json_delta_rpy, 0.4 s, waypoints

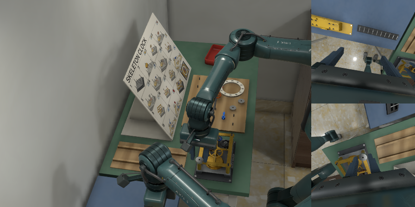R 454 38 84, 0 0 -100, 100 -7 0, 30. L 515 307 173, 0 0 -100, 0 -100 0, 110. Base. Camera 323 913 1139, 21 -70 -68, -97 -22 -7

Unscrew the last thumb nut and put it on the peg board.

{"right": {"position": {"x": -0.2, "y": -0.2, "z": -9.7}, "rotation": {"roll": 0.0, "pitch": 0.1, "yaw": 0.0}}, "left": {"position": {"x": 0.1, "y": 0.0, "z": 0.0}}, "base": {"forward": -0.2, "left": 0.0, "turn_left": 0.0}}
